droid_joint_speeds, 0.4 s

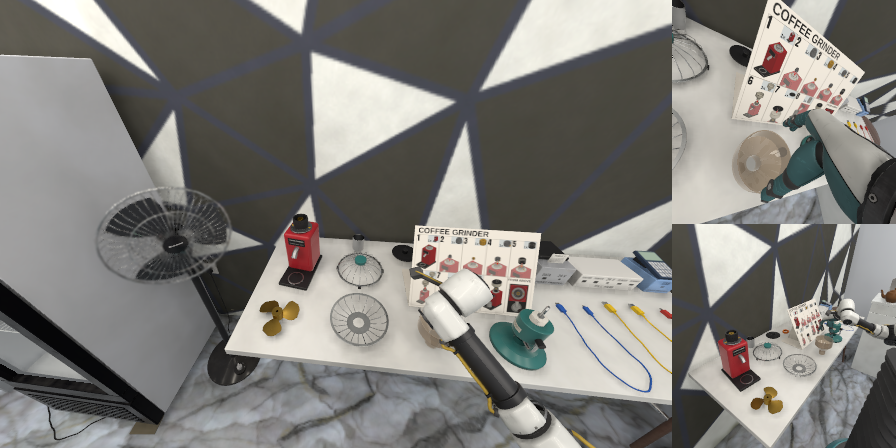R joints -3 37 125 5 -99 62, 382 -416 168, 0 0 -100, 64 -76 0, 96, tips 15 -12 123, 24 104 125, 6 106 126, -10 40 66, -22 39 59. Torso joints 404. Base. Camera 83 -26 726, 80 -20 -57, -24 -97 0

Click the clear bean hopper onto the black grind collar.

[-0.08, -0.09, -0.07, -0.10, 0.12, -0.02, 0.00, 0.000, 0.000, 0.000, 0.000, 0.000, 0.000, 0.000, 0.000, 0.000, 0.000, 0.000, 0.000, 0.000, 0.000, 0.000, 0.000, 0.000, 0.000, 0.000]
